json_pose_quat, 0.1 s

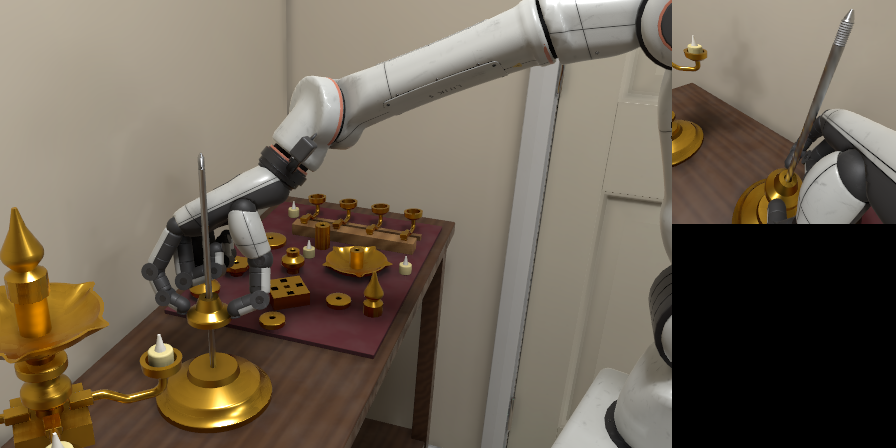R 566 320 864, -21 34 -92, 86 52 0, 28, tips 24 33 158, 24 100 158, 9 64 89, -15 61 80, -31 60 72. Base. Camera -2 868 1345, 52 -75 -42, -82 -58 2
{"arm": {"position": [0.566, 0.320, 0.864], "rotation": [0.176, -0.482, -0.853, -0.098], "gripper": 0.028, "thumb": [0.024, 0.033, 0.158], "index": [0.024, 0.100, 0.158], "middle": [0.009, 0.064, 0.089], "ring": [-0.015, 0.061, 0.080], "little": [-0.031, 0.060, 0.072]}, "base": [0.000, 0.000, 0.000]}

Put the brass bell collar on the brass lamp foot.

{"arm": {"position": [0.566, 0.320, 0.816], "rotation": [0.174, -0.484, -0.852, -0.099], "gripper": 0.013, "thumb": [0.024, 0.052, 0.151], "index": [0.026, 0.084, 0.152], "ring": [-0.015, 0.062, 0.079]}}
